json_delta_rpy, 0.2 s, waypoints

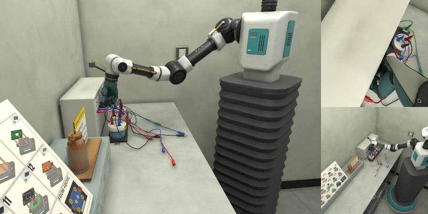R 564 -505 148, 61 29 -74, -49 -60 -64, 1, tips 15 35 107, 19 55 110, 6 46 63, -10 43 56, -22 42 51. Base. Camera 1129 409 512, -69 -65 -33, -68 73 0

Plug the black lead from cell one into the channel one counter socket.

{"arm": {"position": {"x": -0.3, "y": 0.2, "z": 0.8}, "rotation": {"roll": 0.1, "pitch": -0.1, "yaw": 0.2}, "grip": 0.07, "thumb": {"thumb_x": 0.0, "thumb_y": -5.0, "thumb_z": -0.1}, "index": {"index_x": -1.5, "index_y": 7.1, "index_z": -0.5}, "middle": {"middle_x": 0.0, "middle_y": -0.5, "middle_z": 1.0}, "ring": {"ring_x": -0.3, "ring_y": -0.7, "ring_z": 0.6}, "little": {"little_x": 0.5, "little_y": 0.0, "little_z": 0.3}}}
